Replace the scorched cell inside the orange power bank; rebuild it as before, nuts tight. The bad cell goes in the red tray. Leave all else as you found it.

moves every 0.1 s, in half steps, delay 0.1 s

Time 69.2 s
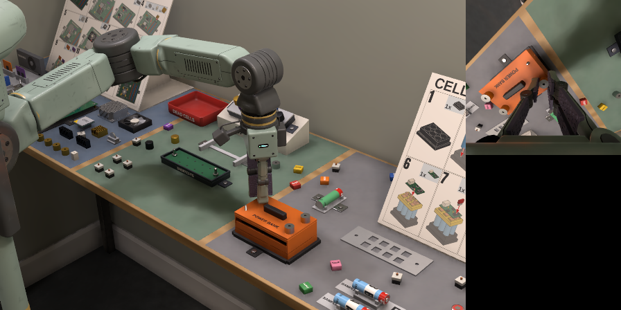C529 R504696562500600500466500594016e436646620

R499500502500380500500
R499500502500378500500
R499500502500382500500
R499500502500380500500
R499500502500380500500
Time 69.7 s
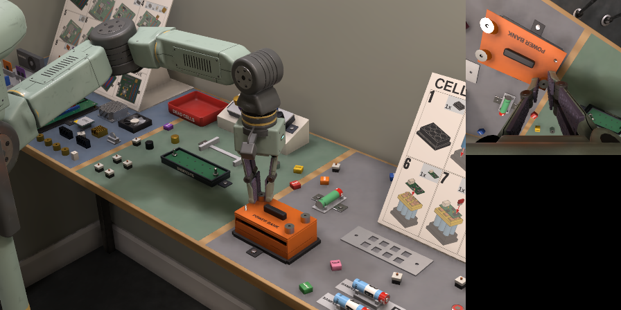C529 R504696562500600500400500510015e435641620

R500500500500382500500e496486499
R500500500500380500500
R498500499500382500500
R498500499500380500500
R500500500500380500500
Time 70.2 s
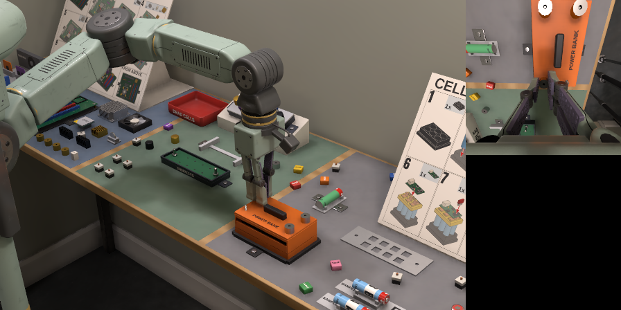C529 R504696562500600500448500414015e434635619

R500500500500382500500
R500500500500378500500
R500500500500380500500e495480496
R500500500500382500500e499502502
R500500500500382500500
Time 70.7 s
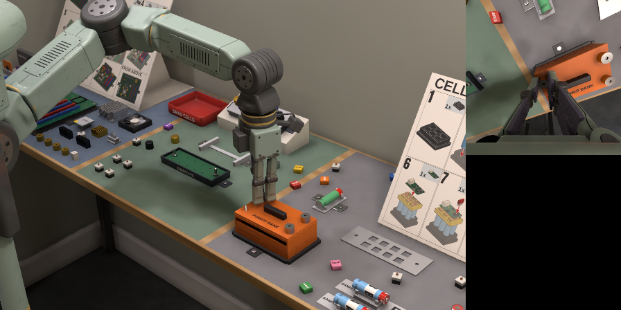C529 R504696562500600500554500416015e433630618

R500500500500378500500e499504502
R500500500500380500500e501508503
R500500500500382500500
R500500500500388500510
R500500500500434500508
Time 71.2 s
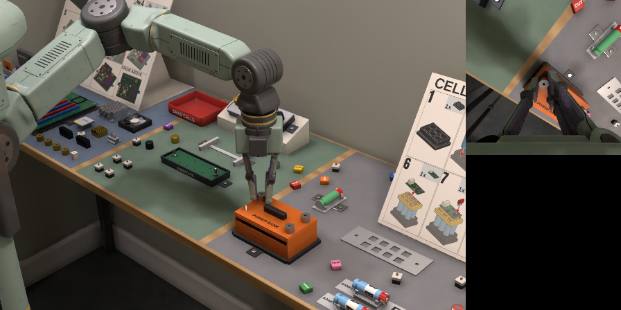C529 R504696562500600500599500512016e432628617

R500500500500488500500
R500500500500548500500
R500500500500596500500
R500500500500614500500
R500500500500618500500
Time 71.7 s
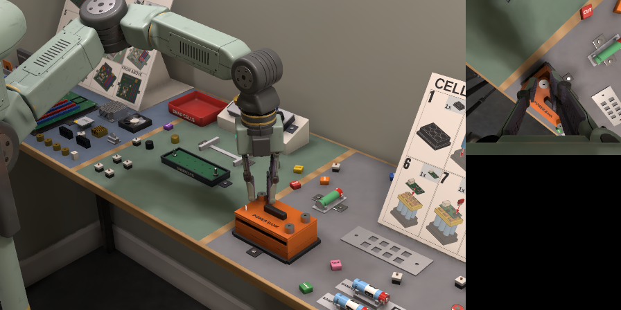C529 R504696562500600500599500483024e433631618

R500500500500620500500e505532509
R500500500500618500500
R500500500500620500500
R500500500500618500500
R502502501500618500500
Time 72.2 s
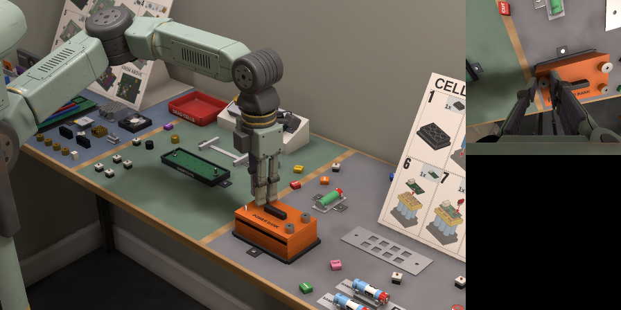C529 R504696562500600500529500404024e434638620

R502500501500620500500
R500500500500618500500
R500500500500620500500
R500500500500616500500
R500500500500618500500e503526503
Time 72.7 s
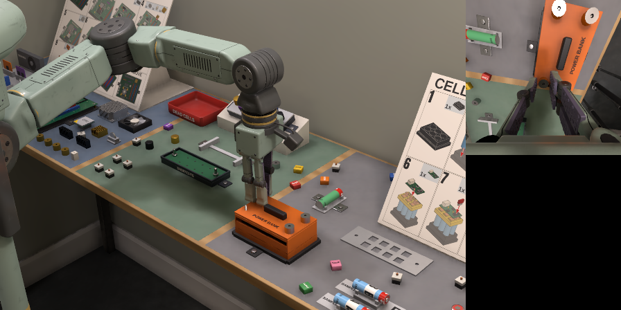C529 R504696562500600500426500432024e435644620

R500500500500618500500
R501500498500616500500
R501500498500620500500
R500502500500620500500
R500500500500620500500
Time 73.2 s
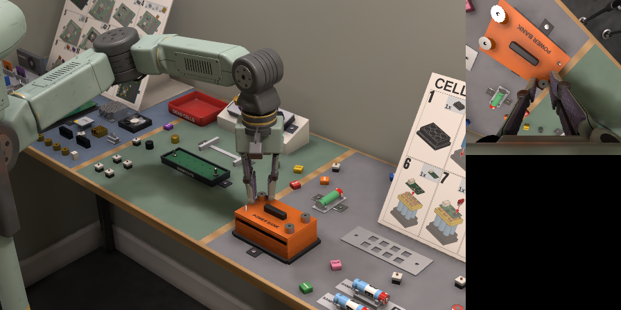C529 R504696562500600500407500536024e436649620

R498500499500618500500
R499500497500620500500
R500500500500618500500e498486499
R500500500500620500500
R499500502500612500485
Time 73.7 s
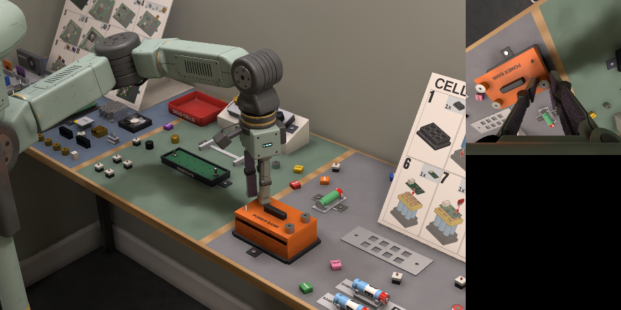C529 R504696562500600500492500600024e436648621

R500500500500572500500
R500500500500528500500
R500500500500506500500
hold
hold
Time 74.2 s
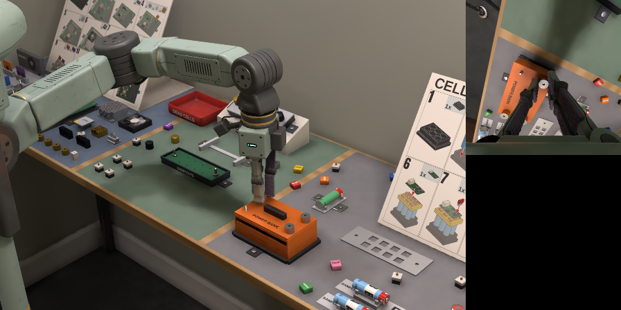C529 R504696562500600500535500594016e436649621

R500500500500450500500
R500500500500400500500
R500500500500382500500
R500500500500382500500
R500500500500382500500
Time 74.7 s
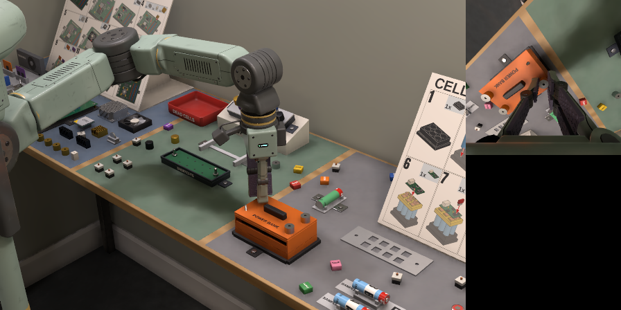C529 R504696562500600500466500594015e436646621

R500500500500380500500
R500500500500380500500
R500500500500380500500
R499500502500380500500
R499500502500380500500
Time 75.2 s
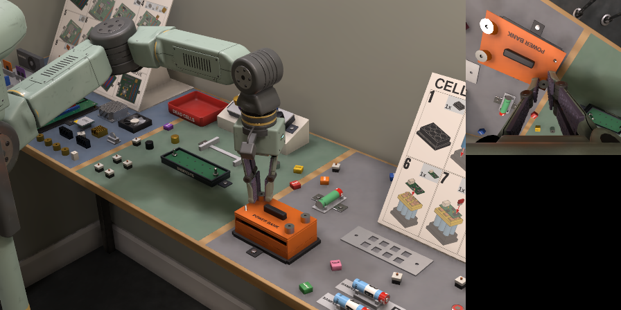C529 R504696562500600500401500510015e435641620

R499500502500380500500
R499500502500378500500
R499500502500380500500
R499500502500382500500
R497500501500378500500
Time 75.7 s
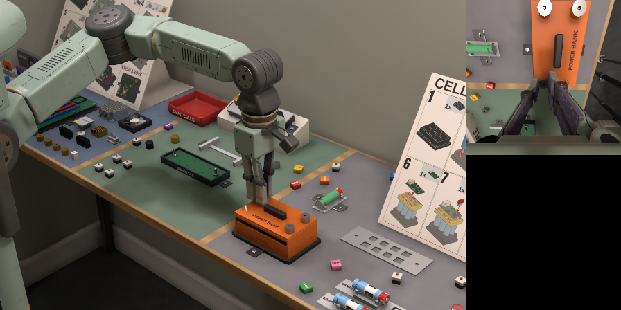C529 R504696562500600500448500415015e434634619

R498500499500382500500
R498500499500380500500e496478494
R498500499499380502500e503502499
R498500499499380502500e502504501
R498500499500380500500e500498500
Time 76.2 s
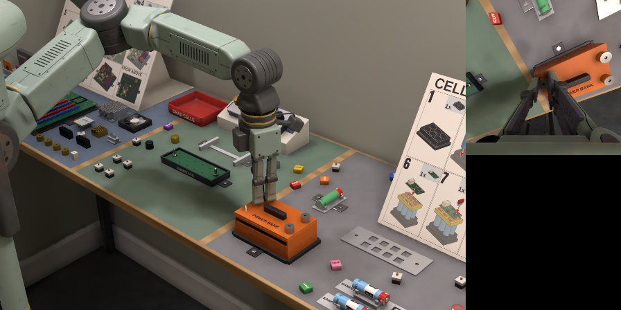C529 R504696562500600500554500416015e433630618

R498500499500380500500e502504501
R498500499500380500500
R500500500500380500500
R500500500500388500510e497476490
R500500500500434500508
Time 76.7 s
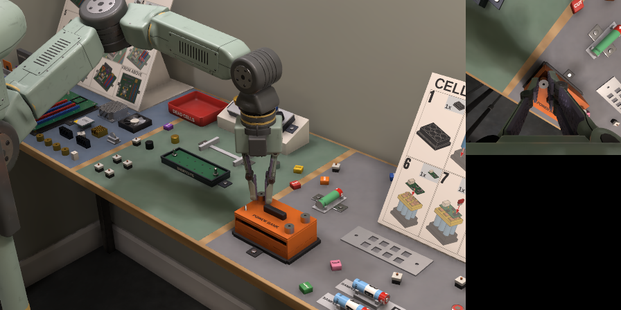C529 R504696562500600500599500512015e432627617

R500500500499488502500
R500500500500548500500
R500500500500594500500
R500500500500616500500
R500500500500620500500
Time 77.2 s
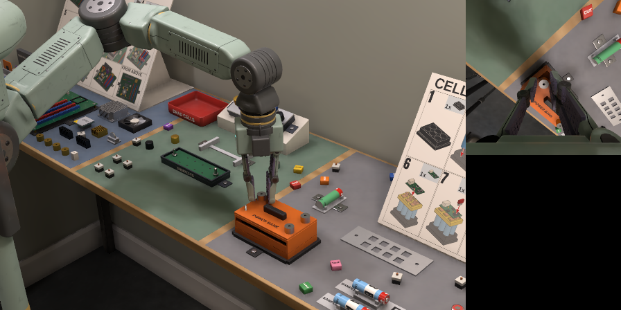C529 R504696562500600500599500484023e433631618

R500500500500618500500
R500500500500618500500
R502500501500620500500
R502500501500618500500
R500500500500616500500
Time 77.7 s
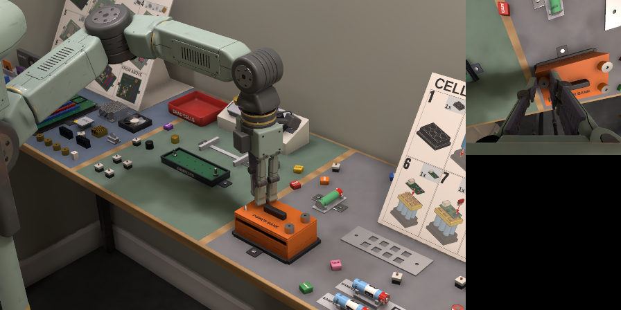C529 R504696562500600500528500404023e434637620

R500500500501618498500
R500500500500618500500e505528504
R500500500500620500500
R500502500500620500500
R500500500500618500500
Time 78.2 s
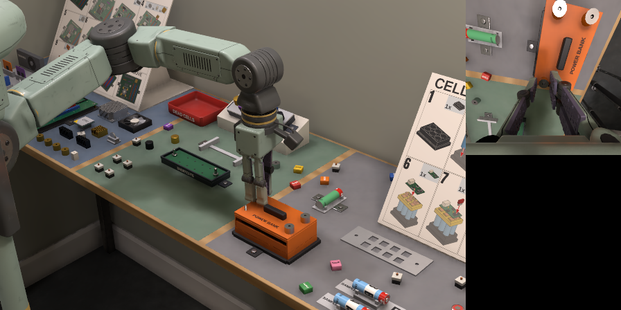C529 R504696562500600500426500432023e435644620

R501500498500618500500
R501500498500616500500
R500500500500620500500
R500500500500618500500
R500500500500620500500
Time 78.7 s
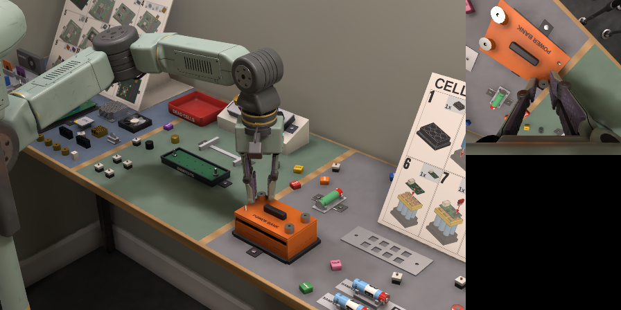C529 R504696562500600500407500536023e436648621

R500500500500620500500
R500500500500616500500e502518501
R498500499500616500500e501494498
R498502499500618500500e496480500
R500500500500610500485
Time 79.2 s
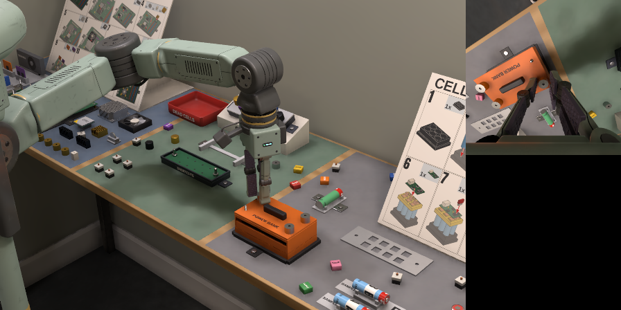C529 R504696562500600500491500600023e436648621

R500500500500574500500
R500500500500520500500
R500500500500456500500
R500498500500406500500
R500498500500382500500
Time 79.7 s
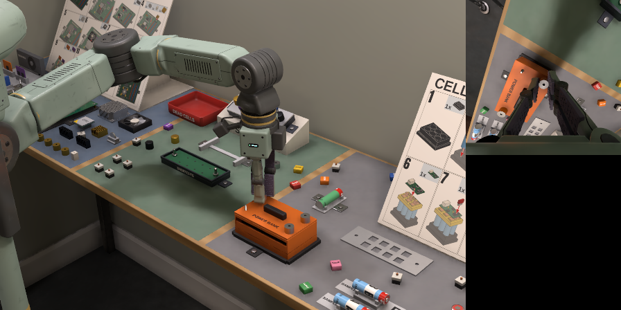C529 R504696562500600500510500600016e436647621

R500498500500382500500
R502498501500382500500
R500498500500382500500e498488499
R499500502500382500500
R499500502500380500500
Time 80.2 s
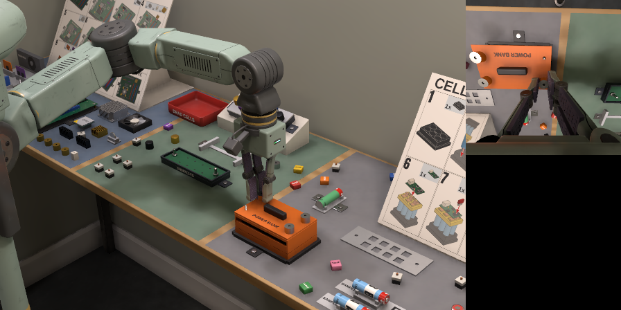C529 R504696562500600500415500553016e435643620

R499498502500380500500
R499498502500380500500
R499498502502380501500
R499500502502380501500
R497498501500380500500
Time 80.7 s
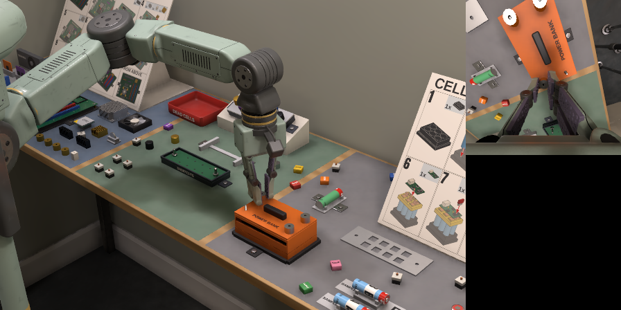C529 R504696562500600500416500446016e434636619

R497498501500382500500
R497500501500382500500
R498500499499380502500
R498500499499382502500e497488497
R498500499500382500500e499504502
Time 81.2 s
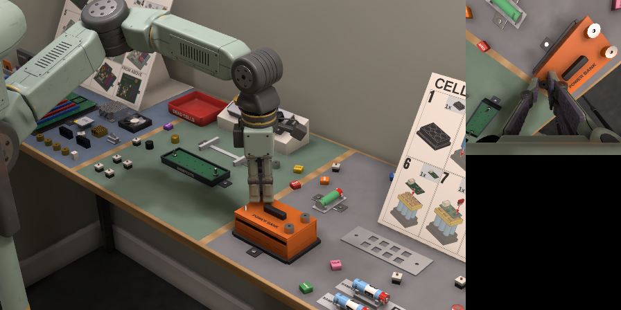C529 R504696562500600500513500401016e433630618

R498500499500382500500
R498500499500380500500e502504501
R498498499500380500500e502506501
R500500500499380502500e501498498
R500500500499378502500e503502499
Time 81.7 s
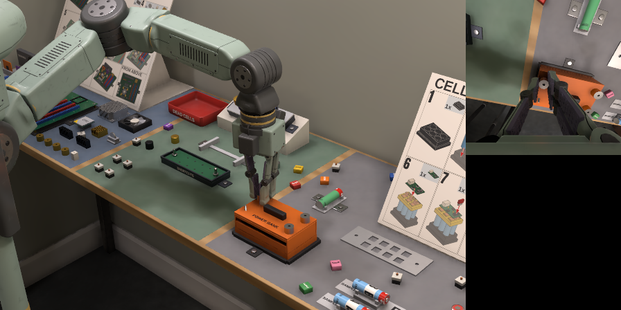C529 R504696562500600500595500467016e433630618

R501498498500388500500
R500496500500432500500
R500492500500474500500e498496499
hold
hold
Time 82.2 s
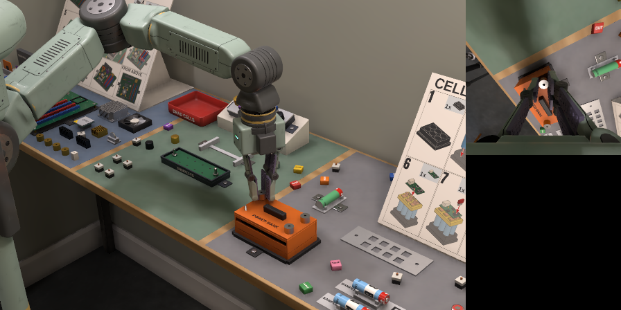C529 R504695562500600500595500532016e432629618

hold
R500484500
R501470503500506500500
R504472512500542500500
R507482526500582500500
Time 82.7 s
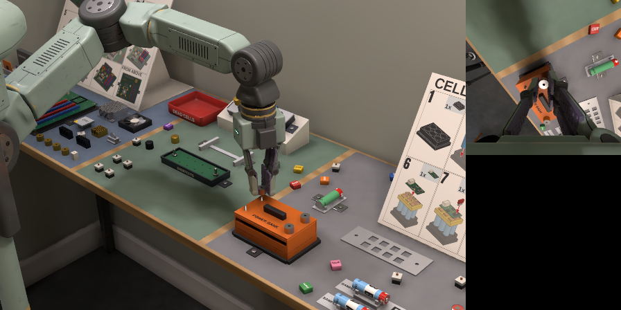C529 R504691563500600500596500526016e432628618

R510494545500600500500
R512504556500600500500
R515514566500600500500
R516520569501602498500
R516524569501604498500
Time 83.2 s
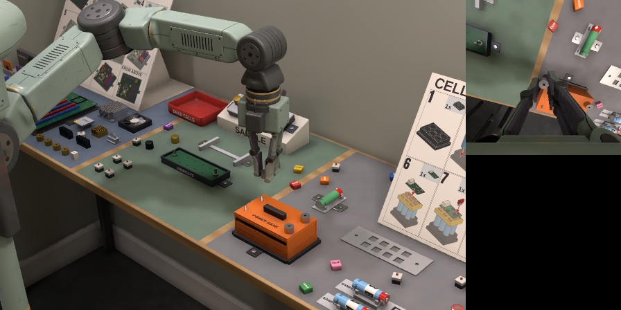C529 R507691577499600499579500439016e429637623

R515526564501602498500
R515528566502602501500
R514530568502604501500
R512532561501604498500
R512534552501604498500
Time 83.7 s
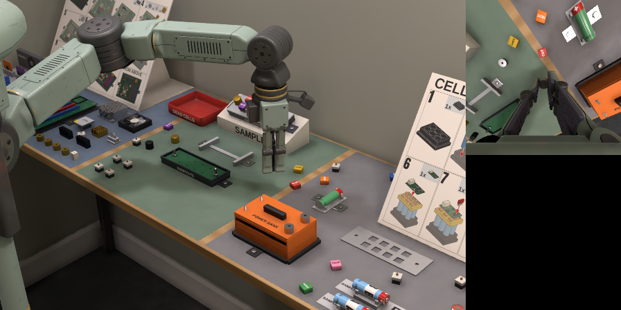C529 R511699595499600500496500400016e427646627

R511536539500604500500
R508536524500598500500
R502536512501562498500
R499532504
R500518500
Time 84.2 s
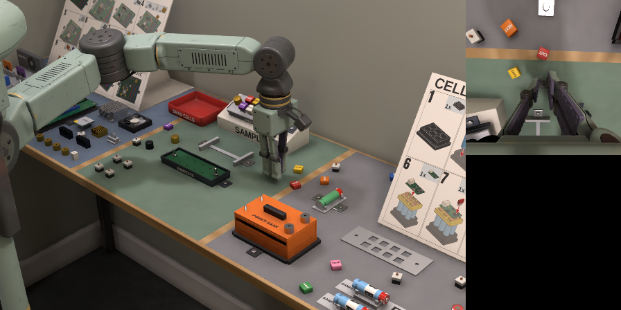C529 R513709603500600500428500430016e426652628

hold
hold
hold
R500500500500500500511
hold
hold
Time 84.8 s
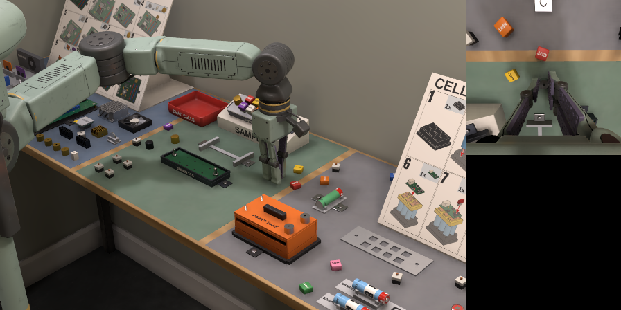C529 R513710602500600500428500430017e426652628

hold
hold
hold
R500490500
R500470500
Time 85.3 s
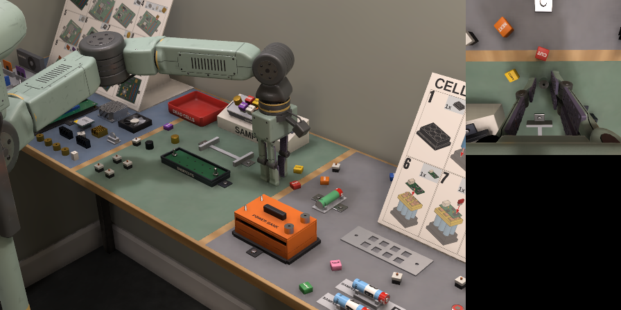C529 R513709602500600500428500430027e426652628

R503458488500524500500
R505454470500568500500e515486489
R509460445500596500500e526492482
R515466420500604500500e536490474
R517470403502608501500e546490465
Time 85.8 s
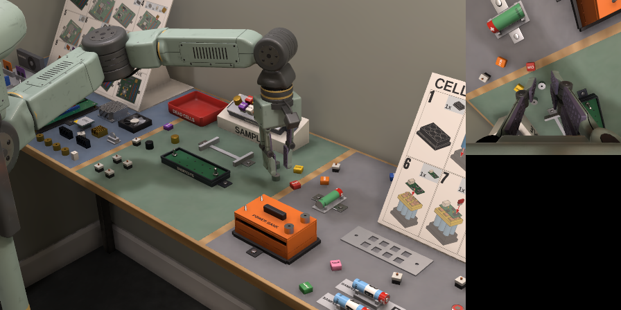C529 R515698591500600500401500485027e431648624

R517470397500610500500
R516474399499606502500
R517474397500606500500
R517478397500606500500
R516488399500606500500
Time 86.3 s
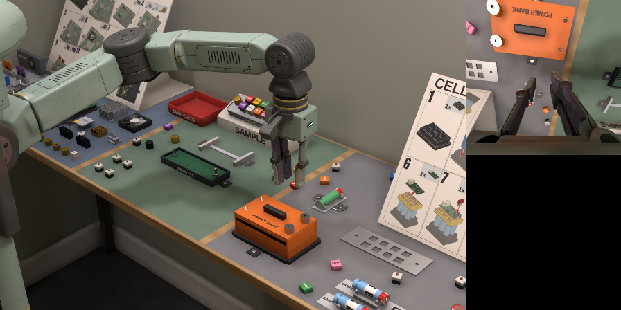C529 R520691563500600500435500576027e445645612

R515496407500608500500
R513500423500606500500
R510500442498596499500
R507500460498584499500
R504500478500558500500
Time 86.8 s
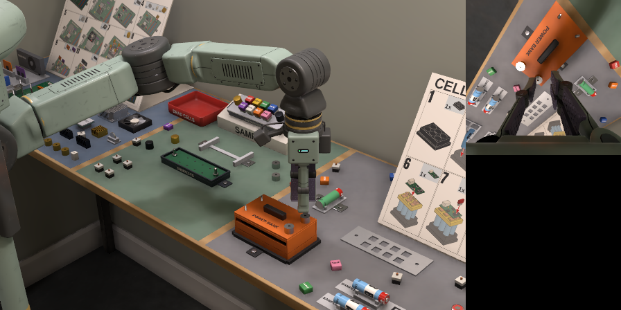C529 R523690544500600500523500597027e454646600

R501500492500526500500
hold
hold
hold
R500508500500498500500
R500518500
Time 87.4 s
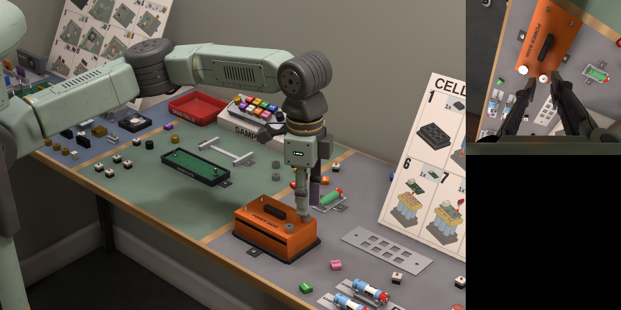C529 R523691543500600500534500594027e455646600

R500528500
R500530500
R500522500
hold
hold
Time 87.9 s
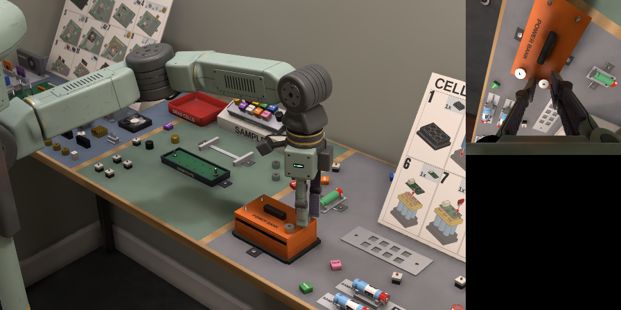C529 R523697543500600500534500594027e455649600

R500498500500500500481
hold
hold
hold
hold
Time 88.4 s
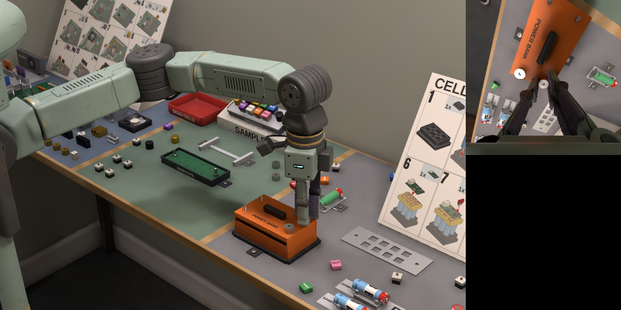C529 R523697543500600500534500594016e455649600

hold
hold
hold
R500500500500450500500
R500500500500400500500e500500500
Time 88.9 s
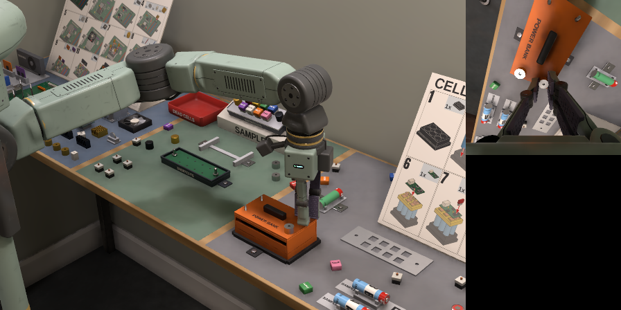C529 R523697543500600500521500598015e455649600

R500500500500378500500
R500500500500382500500
R500500500500380500500
R500500500500382500500
R500500500500380500500
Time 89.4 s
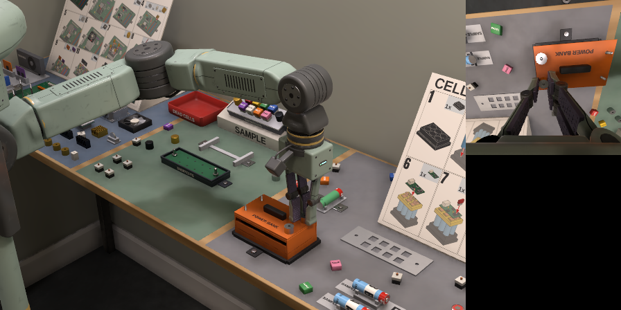C529 R523697543500600500420500560015e454647600

R500500500500382500500
R500500500500382500500e497498503
R500500500500378500500
R500500500500380500500
R500500500500382500500
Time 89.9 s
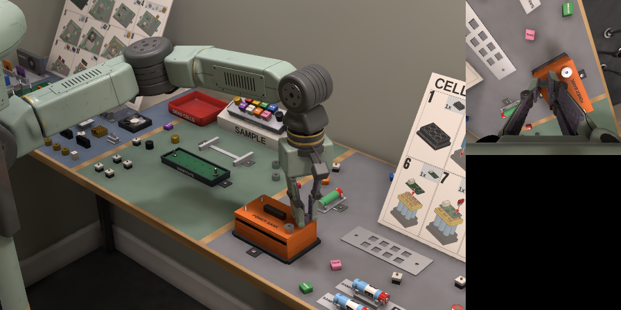C529 R523697543500600500411500455015e454645600

R500500500500380500500
R500500500500382500500
R500500500500378500500
R500500500500378500500
R500500500500382500500e497494501
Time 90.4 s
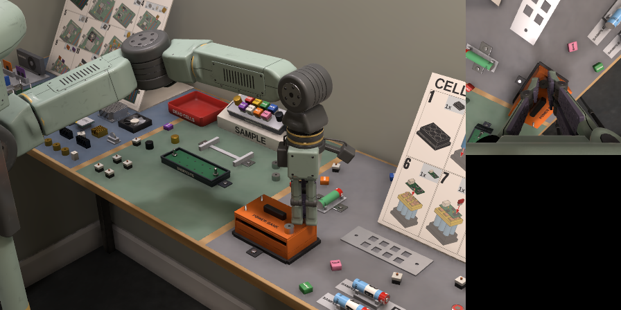C529 R523697543500600500502500400015e453642600

R500500500500380500500
R500500500500380500500
R500500500500380500500
R500500500500382500500
R500500500500382500500
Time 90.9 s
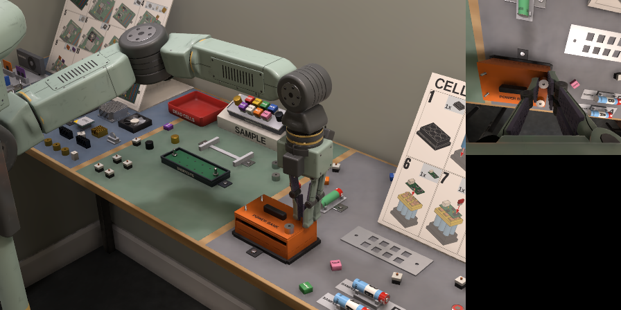C529 R523696543500600500591500459015e452638600

R500500500500380500500
R500500500500388500510
R500500500500434500508
R500500500500488500500
R498500499500548500500
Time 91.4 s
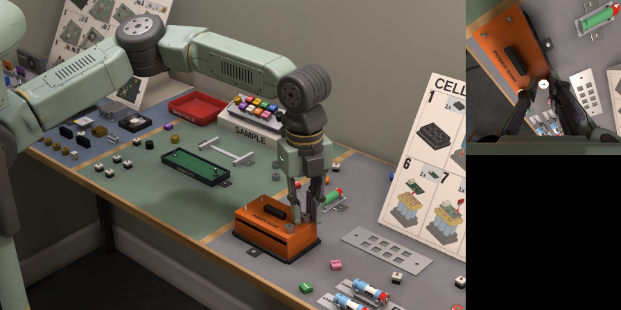C529 R523696543500600500596500530023e452635599

R500500500500594500500
R500500500500616500500
R500500500500620500500
R499500502500618500500e506524502
R502500501500618500500
